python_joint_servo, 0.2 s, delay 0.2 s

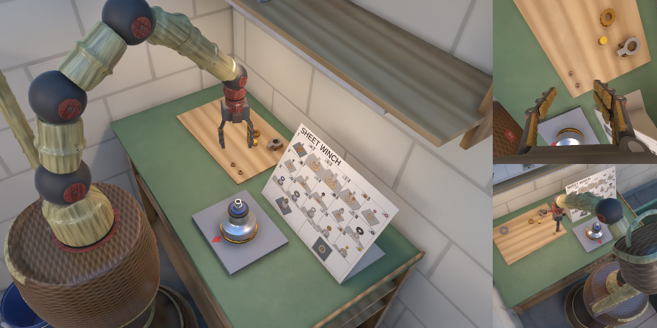R joints -15 16 34 88 0 41 124, 582 150 140, 0 0 -100, 94 -33 0, 82. Torso joints 228. Base. Camera 128 -777 1104, 33 61 -72, 88 -47 0
arm.servo_j([-0.265, 0.284, 0.599, 1.538, -0.001, 0.712, 2.170])
arm.gripper.move(0.082)
torso.move(0.228)
base.move(0.000, 0.000, 0.000)

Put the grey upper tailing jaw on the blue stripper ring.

arm.servo_j([-0.381, 0.457, 0.537, 1.348, 0.014, 0.778, 2.276])
